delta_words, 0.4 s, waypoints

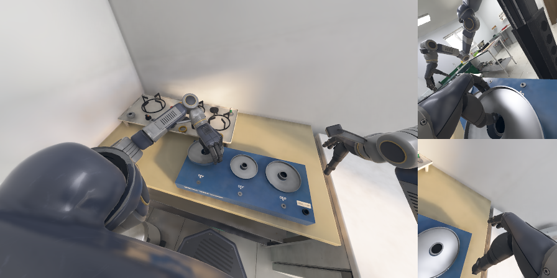R 401 402 253, 0 100 0, 47 0 88, 96, tips 15 -12 123, 21 106 124, 4 106 125, -13 107 122, -28 104 102. L 13 491 311, 22 92 -32, -52 38 76, 52, tips 15 -12 124, 23 -79 125, 6 -79 126, -10 -43 56, -22 -41 51. Base. Head 28 50. Camera 611, 0 77 64, 100 0 0

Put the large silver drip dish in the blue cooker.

R right 0 tipaway 0 L left 2 down 12 tipaway 1 tipright 1 close 15t501481497i499509499m500508498r500500500l500500500 B500500500 E499500
